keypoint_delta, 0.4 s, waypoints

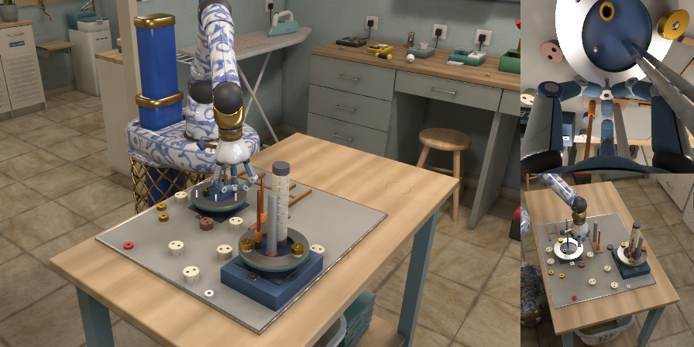R -57 622 1155, 6 100 2, 82 -6 57, 15, tips 0 -16 131, 13 7 131, -13 7 132. Base. Camera 1538, 1 45 90, 100 -1 0

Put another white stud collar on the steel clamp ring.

R502503501512500507488502491t500504498i494496496m506497496 B500500500
